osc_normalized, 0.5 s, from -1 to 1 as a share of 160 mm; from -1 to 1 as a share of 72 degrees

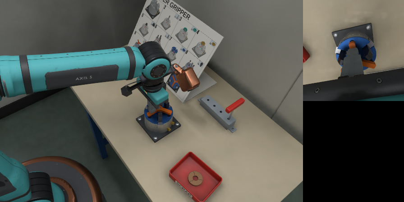R 560 -31 117, 0 0 -100, -17 98 0, 0. Camera 324 -507 840, 27 55 -79, 90 -44 0

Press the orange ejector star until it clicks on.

[-0.004, -0.002, -0.020, 0.000, 0.000, 0.000, 0.62]
